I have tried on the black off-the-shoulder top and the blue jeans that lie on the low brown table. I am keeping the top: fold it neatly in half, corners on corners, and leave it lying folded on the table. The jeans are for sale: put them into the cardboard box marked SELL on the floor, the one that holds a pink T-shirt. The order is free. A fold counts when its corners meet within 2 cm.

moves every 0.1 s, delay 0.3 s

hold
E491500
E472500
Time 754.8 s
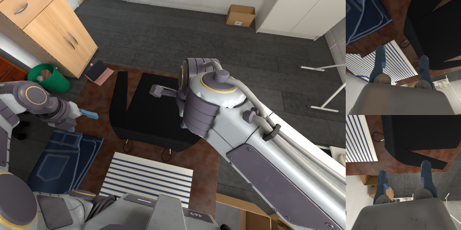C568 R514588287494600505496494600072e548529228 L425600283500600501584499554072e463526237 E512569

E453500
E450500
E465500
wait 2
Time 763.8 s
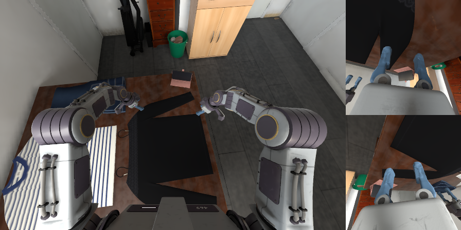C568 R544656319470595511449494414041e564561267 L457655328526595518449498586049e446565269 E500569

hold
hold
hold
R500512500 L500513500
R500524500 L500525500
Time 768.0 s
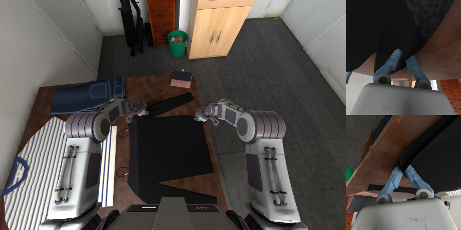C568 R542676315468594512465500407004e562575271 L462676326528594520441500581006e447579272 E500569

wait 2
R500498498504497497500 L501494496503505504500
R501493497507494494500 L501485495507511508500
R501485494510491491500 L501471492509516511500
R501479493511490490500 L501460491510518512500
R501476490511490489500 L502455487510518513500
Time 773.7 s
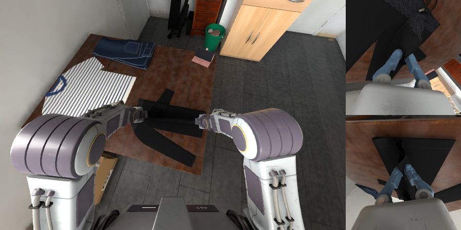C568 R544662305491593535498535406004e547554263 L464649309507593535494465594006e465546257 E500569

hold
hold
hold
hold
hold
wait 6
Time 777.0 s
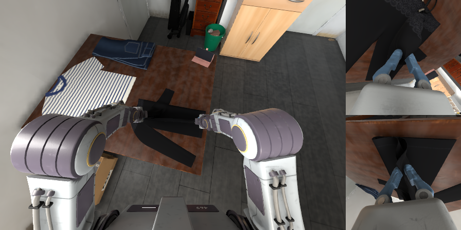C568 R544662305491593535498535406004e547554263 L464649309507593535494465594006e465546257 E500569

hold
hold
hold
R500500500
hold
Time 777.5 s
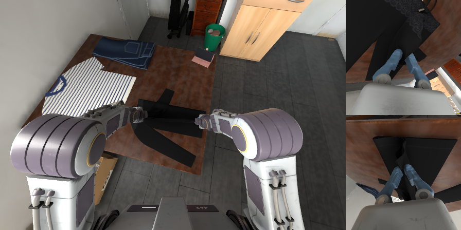C568 R544662305491593535498535406004e547554263 L464649309507593535494465594006e465546257 E500569

hold
hold
hold
hold
hold
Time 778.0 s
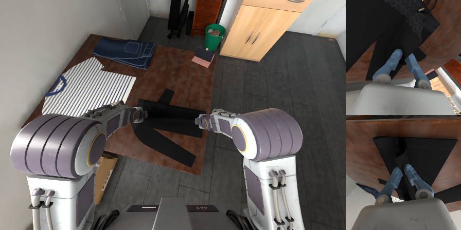C568 R544662305491593536498536407004e547554263 L464649309507593535494465594006e465546257 E500569

hold
hold
hold
hold
hold
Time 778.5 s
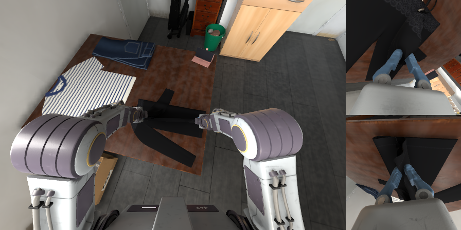C568 R544662305491593535498535406004e547554263 L464649309507593535494465594006e465546257 E500569

hold
hold
hold
hold
hold
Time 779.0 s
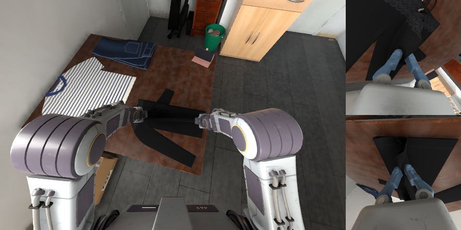C568 R544662305491593535498535406004e547554263 L464649309507593535494465594006e465546257 E500569

hold
hold
hold
hold
hold
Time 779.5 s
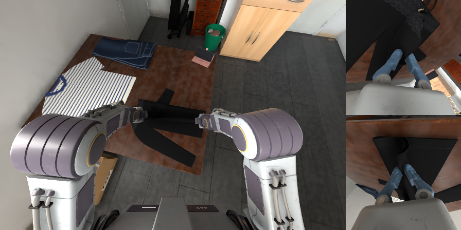C568 R544662305491593535498535406003e547554263 L464649309507593535494465594006e465546257 E500569

hold
R500503496501498498500 L499506496500507502500e495502503
R500506493501497496500e497502501 L499512491501514505500e493504505
R500510489501496494500e499504502 L498520486501520506500e490507508
R500512486501495493500e502505503 L498524482501522507500e490510510
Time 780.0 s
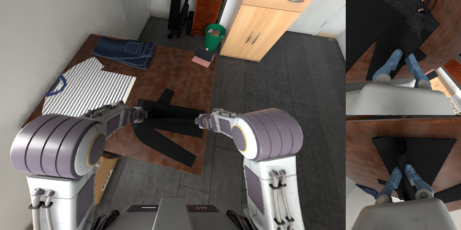C568 R544662305491593535498535406003e547554263 L464649309507593535494465594006e465546257 E500569

R500513485501495492500e503507504 L497527481501523507500e494513511
R500513485501495492500e503508505 L498528479501523507500e498515511
R499514484501495492500e503509505 L497528479501523507500e497516511
R499513484501495493500e502510505 L497527478501523507500e494516511
R499513483500495493500e502510505 L496526478502523507500e495517511
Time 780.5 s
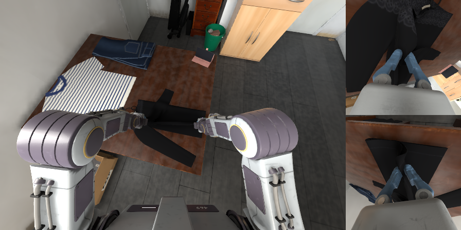C568 R543666301497593536506536407003e547556263 L464657303509594534522465591006e461549260 E500569

R498512483500495492500e501511505 L496525477502523507500e498517510
R498511485500495492500e499511505 L496522477502522507500
R498509486500496493500e495510503 L496519479502521507500
R499507489500497495500e496507502 L497513483501515505500
R499505491500498498519e496505501 L497509488
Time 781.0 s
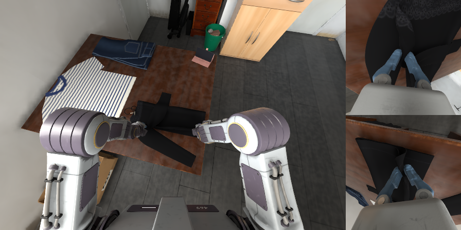C568 R543671294504593537517536408003e548559266 L462668295510594533553467578006e460555264 E500569

R501503491e500503501 L498505493
R503500489500500500540
R504499486
R504498484
R504498483
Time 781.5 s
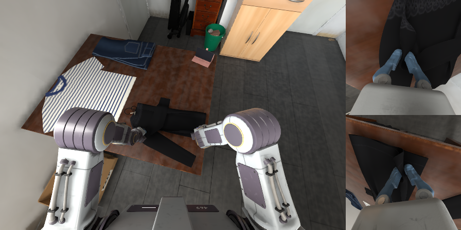C568 R543673290507593537522535409008e547562266 L461672289511594533567469568006e461560266 E500569

R505498482 L500500500
R506496480
R506492481499501501500e508492498
R502478489497503505500e521478493
R496466502495506510500e536465488
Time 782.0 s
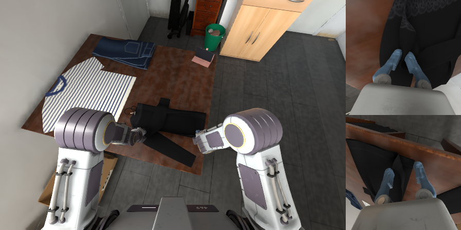C568 R545673283507592537522535409043e547561266 L461672289511594532567469568006e461560266 E500569

R486464521493508514500
R475470538492509516500
R468482551491509516500
R464491558490509516500
R463498561489510516500
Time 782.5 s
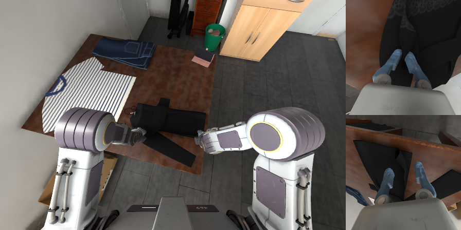C568 R543663283500595532512532406043e555553263 L461673289511594533567469568006e461560266 E500569

R464500561489510516500
R467501556489510516500
R471501548489510515500
R477501537488510515500
R483501526489509513500
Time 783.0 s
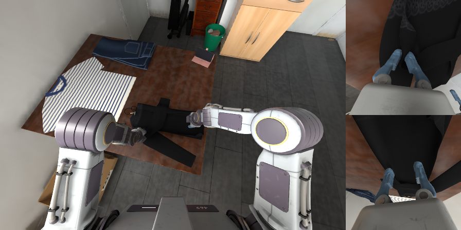C568 R529661306483597519493518402043e560556265 L461673289511594533567469568006e461560266 E500569

R490501515492507510500
hold
R498501503
hold
hold
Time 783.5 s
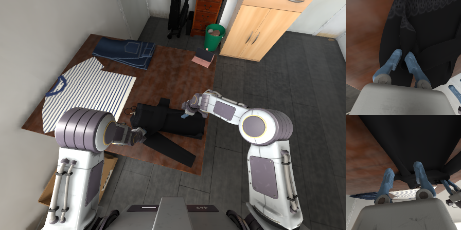C568 R522661318468594508480502402043e561569270 L461673289511594533567469568006e461560266 E500569

hold
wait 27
B501498503
B503493511
B507486522
B511479534
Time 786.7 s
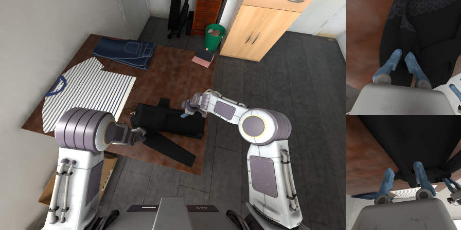C568 R521661319467594508479501402043e562570271 L461673289511594533567469568006e461560266 E500569

B515472545
B518466554
B520462562
B523458569
B525455575
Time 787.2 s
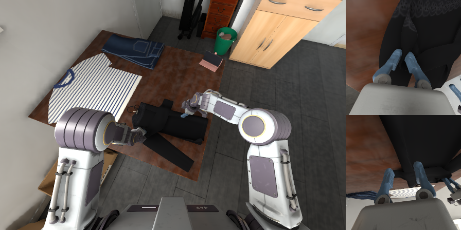C568 R521661319467594508479501402043e561570269 L461673289511594533567469568006e461560266 E500569

R500499501 B526453578
B527452579
B527452578
B526454576
B524457572
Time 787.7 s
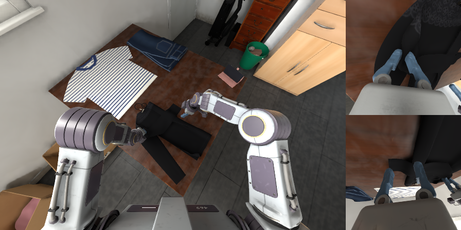C568 R521661319467594508479501402043e561570268 L461673289511594533567469568006e460560266 E500569

B522460566
B519464558
B516470549
B512476539
B508483528
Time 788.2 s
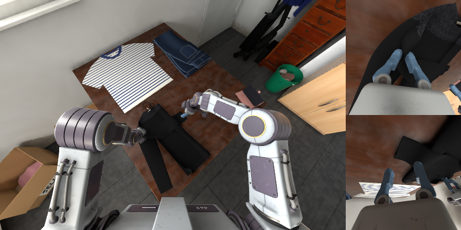C568 R521661319467594508479501402043e562570271 L461673289511594533567469568006e461560266 E500569

B505490516
hold
hold
hold
hold
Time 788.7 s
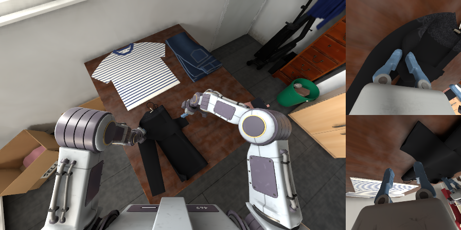C568 R521661319467594508479501402043e561570270 L461673289511594533567469568006e461560266 E500569

hold
hold
hold
hold
hold
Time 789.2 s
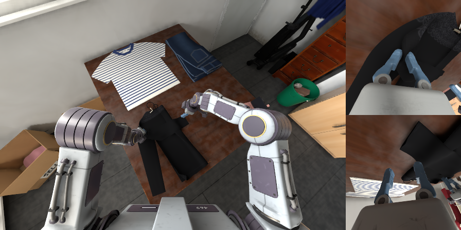C568 R521661319467594508479501402043e562570271 L461673289511594532567469568006e461560266 E500569

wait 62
R496509497500501500500
R493519493499502500500
R490527491
R490529491498503501500
R493528492
R495525494499503500500
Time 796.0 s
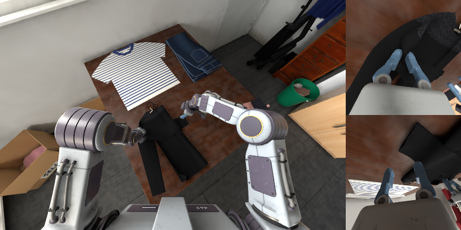C568 R520664318467594508478500402043e561571271 L461673289511594532567469568006e461560266 E500569

R497520497
R498514498
R500508500
R500504500
hold
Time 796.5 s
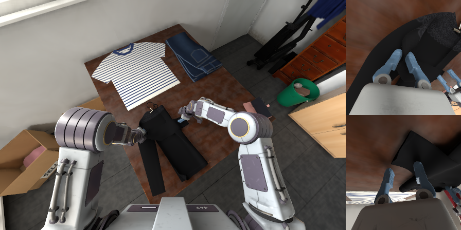C568 R517674315467594507475498403043e559579272 L461673289511594532567469568006e461560266 E500569

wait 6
R500502500
hold
R500502500500500500500
R500502499500500500494
R500502497
R499502496500500500486
R499502495
R499502495500500500484
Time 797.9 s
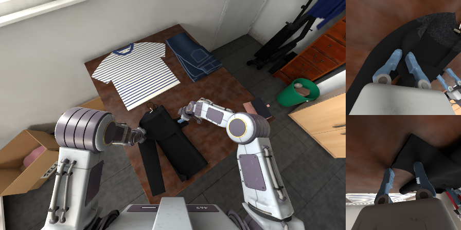C568 R517676315467594507474498403044e558581272 L461673289511594533567469568006e461560266 E500569

R499502495
R499502495499499500490
R498502494499499500490
R499502494499499500491
R499502495499500500495
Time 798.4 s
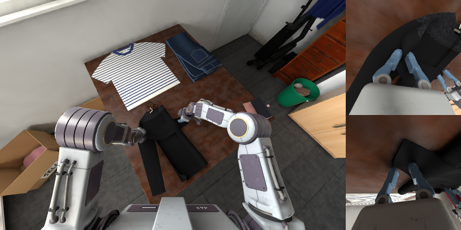C568 R517676313466594507475498403021e559580272 L461673289511594533567469568006e461560266 E500569

R499502495498499501495
R499502494497499501500
R499502495496499501500
hold
hold
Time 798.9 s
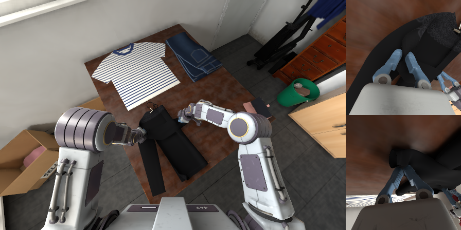C568 R516676311466594504476496403001e559580272 L461673289511594532567469568006e461560266 E500569

hold
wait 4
R502492498505495497500 L500499499
R504481496511491494500 L500498499
R508465494515487491500 L500497499
R512454492517486490500 L500496500
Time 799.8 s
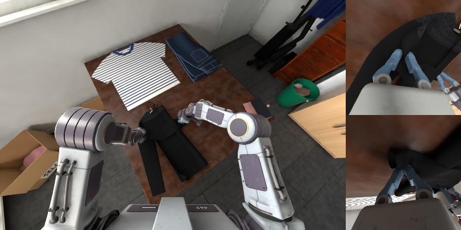C568 R516676310465594501476493403001e559580272 L461673289511594533567469568006e461560266 E500569

R517448489517485489500 L500495501
R521447485516485488500 L500494500
R525449481516485487500 L500494500
R527453479515485486500 L500494500
R527460479514485485500e499455467 L499495500
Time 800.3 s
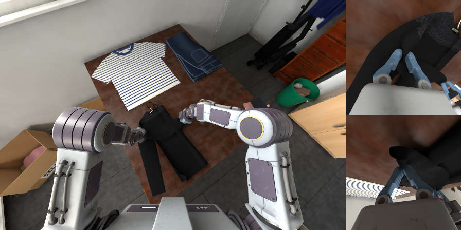C568 R520663308474595514492513401001e558563268 L461671289511594533567469568006e461559266 E500569

R523469482513486486500e496465471 L499496500
R516480488509490489500e496478480
hold
R504496498502497497500
hold
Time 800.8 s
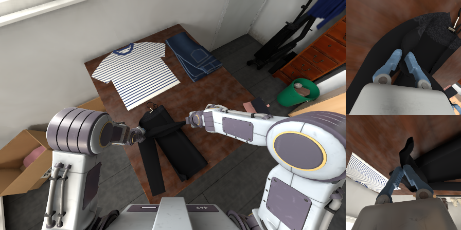C568 R529645300487594531516532407000e557543256 L461669289511594532567469568006e461557265 E500569

hold
hold
hold
hold
hold
